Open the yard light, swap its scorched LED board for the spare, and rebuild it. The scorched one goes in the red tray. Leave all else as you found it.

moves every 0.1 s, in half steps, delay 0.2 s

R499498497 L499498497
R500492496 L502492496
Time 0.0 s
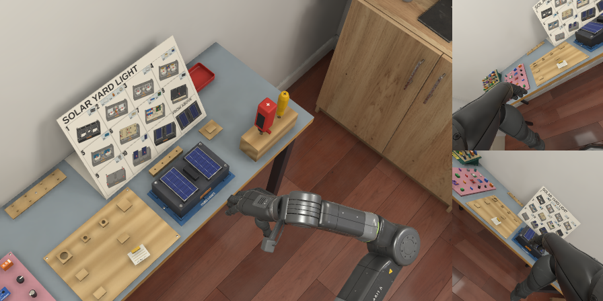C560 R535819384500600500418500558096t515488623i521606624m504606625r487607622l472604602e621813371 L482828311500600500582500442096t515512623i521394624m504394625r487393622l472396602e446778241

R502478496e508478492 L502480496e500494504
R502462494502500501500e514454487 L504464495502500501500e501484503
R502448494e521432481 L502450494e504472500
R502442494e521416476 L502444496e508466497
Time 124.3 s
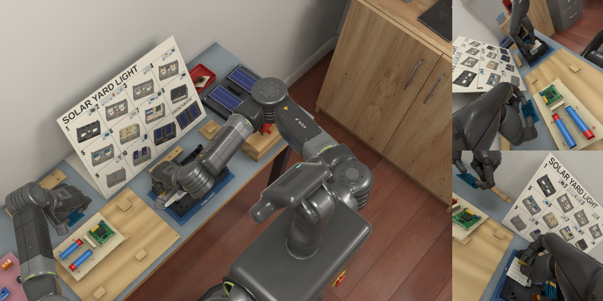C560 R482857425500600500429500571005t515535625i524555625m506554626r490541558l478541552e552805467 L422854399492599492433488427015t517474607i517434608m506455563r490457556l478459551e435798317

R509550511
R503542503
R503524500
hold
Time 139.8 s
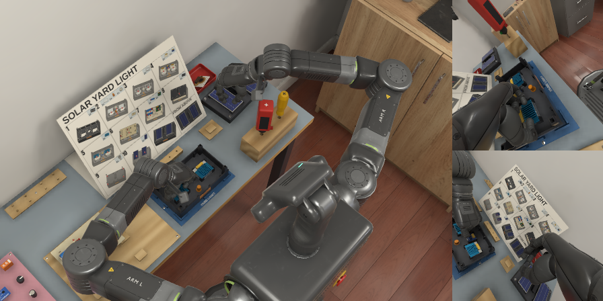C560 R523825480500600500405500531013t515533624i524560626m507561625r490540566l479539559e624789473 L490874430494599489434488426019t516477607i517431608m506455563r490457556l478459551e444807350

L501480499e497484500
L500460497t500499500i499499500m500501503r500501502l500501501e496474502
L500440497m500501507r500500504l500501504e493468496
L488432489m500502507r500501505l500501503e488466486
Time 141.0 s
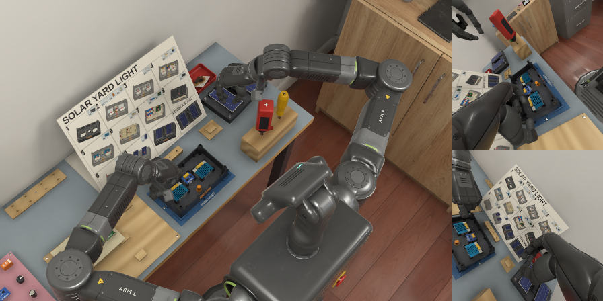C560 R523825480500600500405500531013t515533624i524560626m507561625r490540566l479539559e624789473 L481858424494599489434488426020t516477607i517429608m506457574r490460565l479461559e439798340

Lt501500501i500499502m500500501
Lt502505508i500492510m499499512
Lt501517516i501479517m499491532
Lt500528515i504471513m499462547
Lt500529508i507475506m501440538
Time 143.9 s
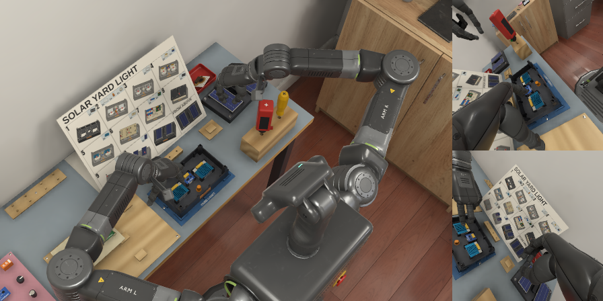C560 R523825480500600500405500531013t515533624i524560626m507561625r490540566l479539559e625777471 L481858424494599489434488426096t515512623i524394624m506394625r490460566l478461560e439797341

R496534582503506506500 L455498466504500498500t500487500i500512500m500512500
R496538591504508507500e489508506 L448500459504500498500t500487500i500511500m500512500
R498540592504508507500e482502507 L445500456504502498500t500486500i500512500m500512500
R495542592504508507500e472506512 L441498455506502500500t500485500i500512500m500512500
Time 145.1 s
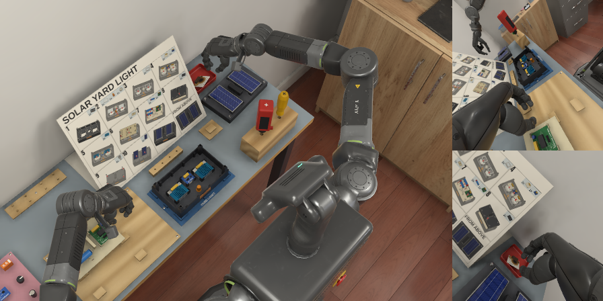C560 R511851529490599504411489543013t515533624i524560626m507561625r490540566l479539559e602786478 L449858401496600498433496426020t515470624i524436625m506434625r490460566l478461560e435801310

R468548516503502503500e448538497 L447500457504500498500t502482493i498510497m500509497r500500498l500500498e504502467
R486546506e470534496 L455508466504500498500t500504502i500499501m500499501r500500501l500500501e504504476
R496538502 L465516472t501492498i500504499m500505499r500500499l501500500
R499522499 L478524482t499513505i502495502m500495503r500500502l500500502
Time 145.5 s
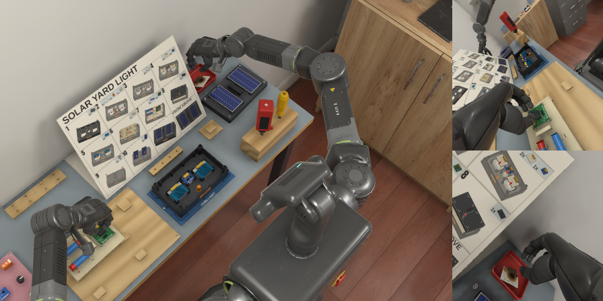C560 R500862536488599506412487546013t515533624i524560626m507561625r490540566l479539559e587794479 L437858393497600501433499426004t516460621i523442624m506440623r490459565l478461558e436801302

R501508499 L488530489i501497501
L494530494501500501500l500500501
L499524499m500499501
L501512499
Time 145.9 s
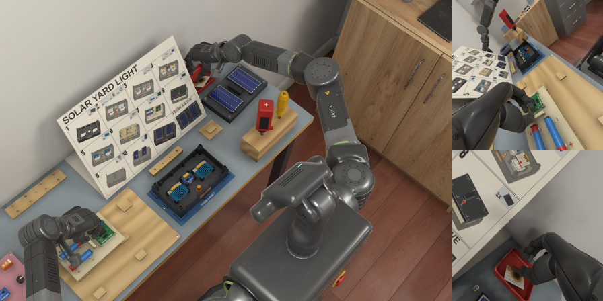C560 R499868536488599506412486546013t515533624i524560626m507561625r490540566l479539559e585798479 L432862389497600502433500426004t516460623i523442624m506441624r490460565l479461559e437803300

L501502499
hold
L501498499
hold
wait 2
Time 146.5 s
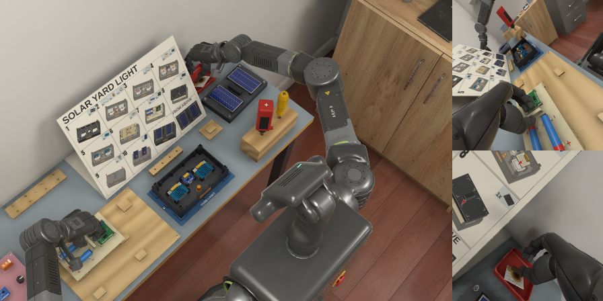C560 R499868536488599507412486546013t515533624i524560626m507561625r490540566l479539559e585798479 L431867389497600503433500426014t515467625i524439625m506439625r490460566l479461560e437804300

hold
hold
L503498500
R501496499
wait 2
R504506501t500502500i500498500m500498500
R506516503t501512497i499493498m499495498r500500499l500500499
R506522500t500502500i500497500m500498500r499500500l500500501
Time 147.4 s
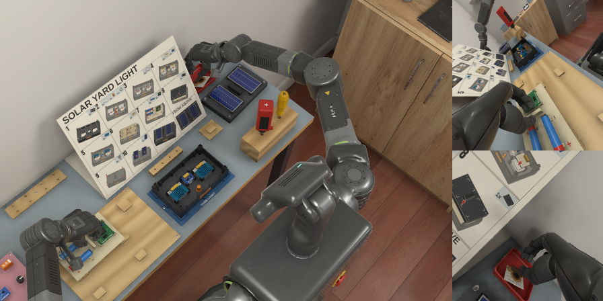C560 R499868537488599507412486546013t515533624i524560626m507561625r490540566l479539559e585798479 L431867389497600503433500426014t515467625i524439625m506439625r490460566l479461560e437804300

R501522499t500507498i499495499m500497499l501500500
R499516499t502518492i498490496m500491496r500500498l500500498
R499512499t500501500i500499500m500499500r501500500l501500500
R500506500t501509497i499496498m499496499r500500498l500500499
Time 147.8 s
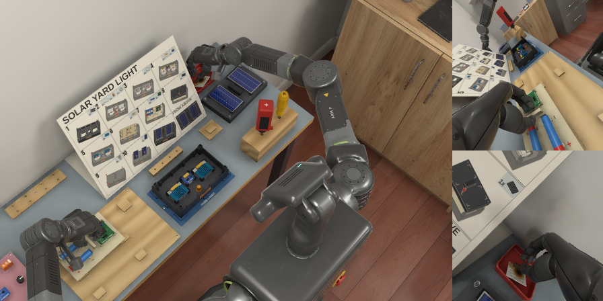C560 R500871537488599507412486546003t516539623i524556625m506558624r490540565l479539559e584801478 L431867389497600503433500426014t515467625i524439625m506439625r490460566l479461560e437804300

R499504501t500492503i501504501m500503503r500500502l500500501
R494502503l500500501
R493502504
R493504504t499493502
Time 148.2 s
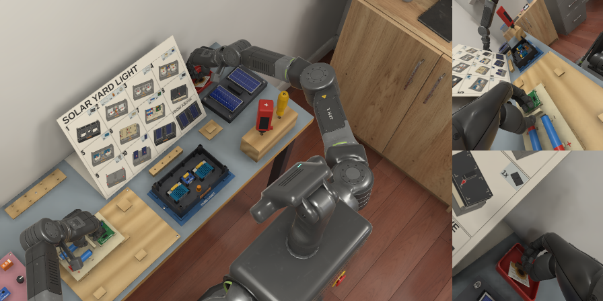C560 R499874537488599507412486546000t515545622i523554624m506554624r490540565l479539559e583803478 L431867389497600503433500426014t515467625i524439625m506439625r490460566l479461560e437804300

R494506503t499493502m500501500
Rt499496501
hold
hold
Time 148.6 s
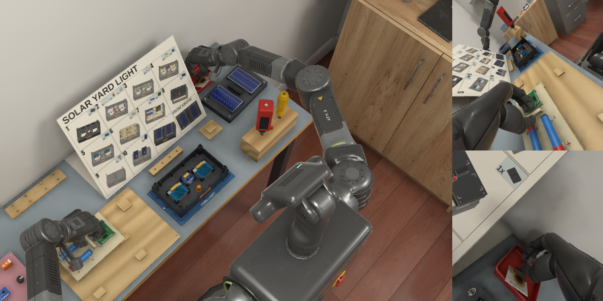C560 R497875539488599507412486546004t515537624i524557625m506555625r490540566l479539560e580805477 L431867389497600503433500426014t515467625i524439625m506439625r490460566l479461560e437804300

Rt501500500
R500492500t500498500i500502500m500505500
R500480500m500506500
R506472497i500502500
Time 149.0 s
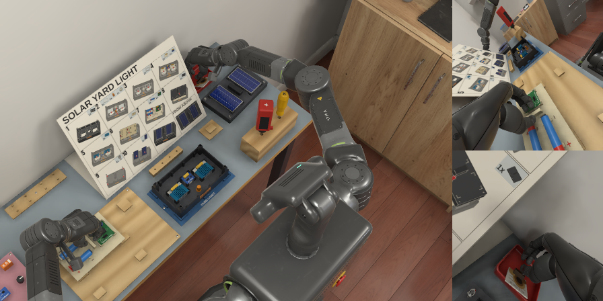C560 R497875539488599507412486546006t515536625i524557625m506556625r490540566l479539560e580805477 L431867389497600503433500426014t515467625i524439625m506439625r490460566l479461560e437804300

R513476490m500501500
R517486488m500499500
R518498487m500498500
R514506491
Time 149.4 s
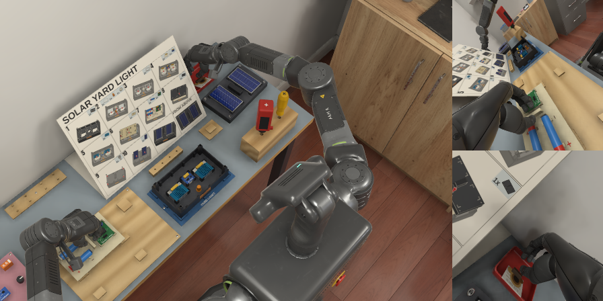C560 R498871538488599507412486546012t515534625i524559625m506561625r490540566l479539560e582802478 L431867389497600503433500426014t515467625i524439625m506439625r490460566l479461560e437804300

R506512494
R501514499
R499510499
R499506499e490500499
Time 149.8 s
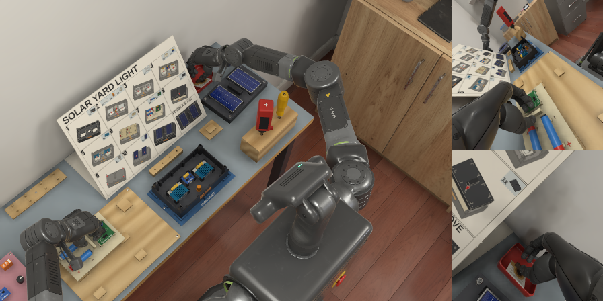C560 R501873537488599507412486546011t515534625i524559625m506559625r490540566l479539560e586801478 L431866389497600503433500426014t515467625i524439625m506439625r490460566l479461560e437804300

hold
Rt501500500
hold
hold
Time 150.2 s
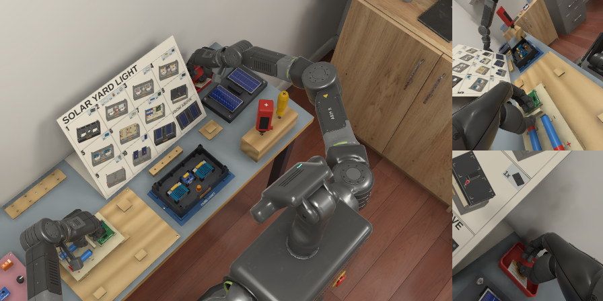C560 R500874537488599507412486546010t514534624i524559625m506559625r490540566l479539560e584802478 L431866389497600503433500426014t515467625i524439625m506439625r490460566l479461560e437804300

R499502499
R496504502
R494506503
R494508503
R497510503
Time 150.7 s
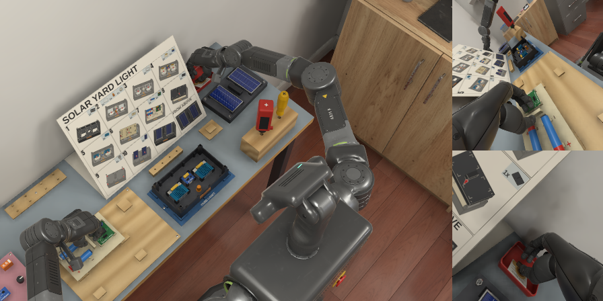C560 R500874537488599507412486546010t515535624i524559625m506559625r490540566l479539560e584802478 L431866389497600503433500426014t515467625i524439625m506439625r490460566l479461560e437804300

R494512503
R494512503500500500500t500498501
R496514502
R497514503t500497501
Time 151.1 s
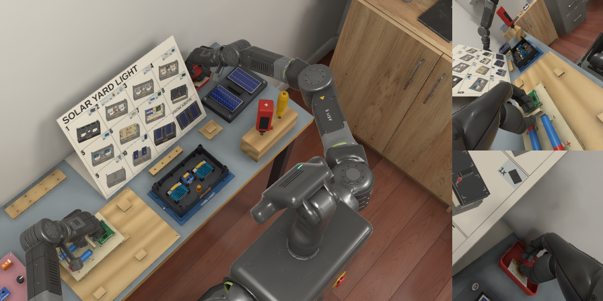C560 R499874538488599507412486546009t516536624i524559625m506559625r490540566l479539560e581804478 L431866389497600503433500426014t515467625i524439625m506439625r490460566l479461560e437804300

R499514501
Rt499495501
Rt499494502
Rt499493502
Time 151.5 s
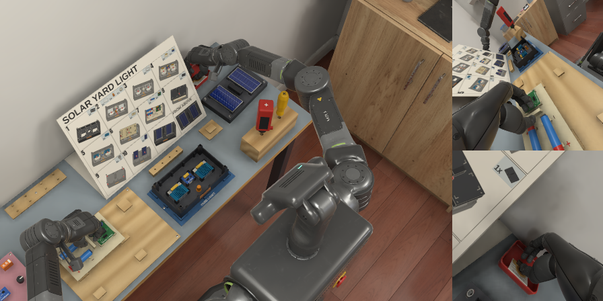C560 R497874539487599507412486546007t516537624i524559625m506559625r490540566l479539560e579805477 L431866388497600503433500426014t515467625i524439625m506439625r490460566l479461560e437804300

hold
Rt499492502
hold
Rt498491502
R506510494
R508508491t498490502
R513506490t499490503
R517506488t500489503
